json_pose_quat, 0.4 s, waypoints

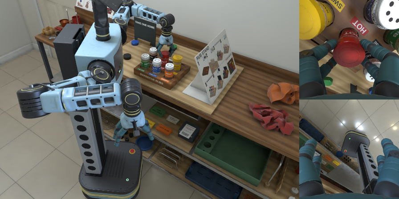R 241 -423 253, 0 0 -100, -95 -31 0, 112, tips 19 -66 131, 19 66 131, -19 66 131, -19 -66 131. L 337 351 145, 1 1 -100, -98 -22 -1, 38, tips 20 26 130, 19 -27 131, -19 -28 131, -19 28 130. Base. Camera 336 -994 966, -5 74 -67, 100 9 2
{"right": {"position": [0.241, -0.423, 0.253], "rotation": [0.002, -0.810, 0.586, 0.000], "gripper": 0.112, "thumb": [0.019, -0.066, 0.131], "index": [0.019, 0.066, 0.131], "middle": [-0.019, 0.066, 0.131], "ring": [-0.019, -0.066, 0.131]}, "left": {"position": [0.337, 0.351, 0.145], "rotation": [0.006, -0.781, 0.625, -0.001], "gripper": 0.038, "thumb": [0.020, 0.026, 0.130], "index": [0.019, -0.027, 0.131], "middle": [-0.019, -0.028, 0.131], "ring": [-0.019, 0.028, 0.130]}, "base": [0.000, 0.000, 0.000]}

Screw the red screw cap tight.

{"right": {"position": [0.241, -0.422, 0.253], "rotation": [0.001, -0.810, 0.586, 0.001]}, "left": {"position": [0.336, 0.351, 0.137], "rotation": [0.002, -0.699, 0.715, 0.000], "gripper": 0.023, "thumb": [0.019, -0.001, 0.118], "index": [0.019, 0.015, 0.108], "middle": [-0.019, 0.015, 0.108], "ring": [-0.019, -0.015, 0.107]}}
